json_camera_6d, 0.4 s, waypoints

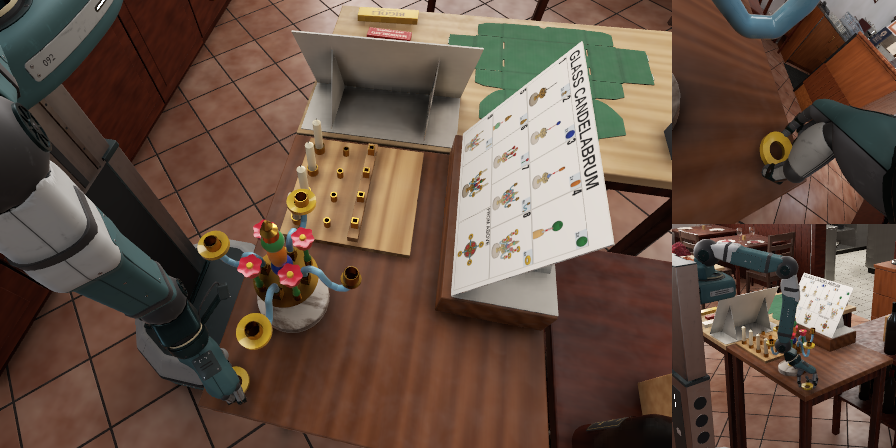R -192 298 746, 4 52 85, 53 71 -46, 33, tips 15 13 124, 15 78 125, 6 43 72. Base. Camera 799, -5 -52 -86
{"arm": {"position": [-0.192, 0.298, 0.746], "rotation": [0.846, -0.475, 0.244, 0.532, 0.712, -0.458], "gripper": 0.033, "thumb": [0.015, 0.013, 0.124], "index": [0.015, 0.078, 0.125], "middle": [0.006, 0.043, 0.072]}, "base": [0.000, 0.000, 0.000]}

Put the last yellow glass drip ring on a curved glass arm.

{"arm": {"position": [-0.193, 0.280, 0.715], "rotation": [0.845, -0.477, 0.243, 0.533, 0.711, -0.458], "gripper": 0.018, "thumb": [0.015, 0.024, 0.123], "index": [0.016, 0.066, 0.124], "middle": [0.006, 0.043, 0.068]}, "base": [0.000, 0.000, 0.000]}
